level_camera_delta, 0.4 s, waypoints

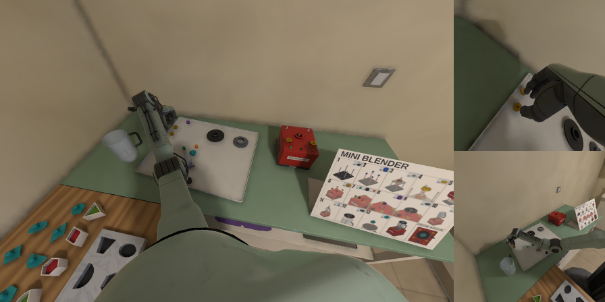R -346 575 698, 1 100 0, 17 0 99, 31, tips 20 31 149, 31 81 150, 8 81 150, -13 49 79. Base. Head -29 49. Camera 660, 0 76 65, 100 0 0

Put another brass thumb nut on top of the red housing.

R501536499500501501501t500500500i500500500m500500500r500499500 B500500500
